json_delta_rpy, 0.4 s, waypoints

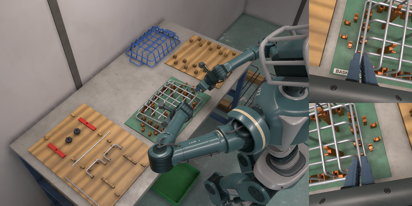R 477 23 95, 48 13 -86, 25 -97 -1, 6. L 404 303 97, 48 13 -87, 26 -97 0, 6. Base. Camera -274 845 1290, 52 -37 -77, -61 -79 -3

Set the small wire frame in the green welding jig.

{"right": {"position": {"x": -0.9, "y": -0.1, "z": -5.2}, "rotation": {"roll": 0.0, "pitch": 0.1, "yaw": 0.3}, "grip": 0.00}, "left": {"position": {"x": -1.5, "y": -1.1, "z": -6.2}, "rotation": {"roll": 0.0, "pitch": 0.1, "yaw": -0.1}, "grip": 0.00}, "base": {"forward": -0.1, "left": 0.0, "turn_left": 0.0}}
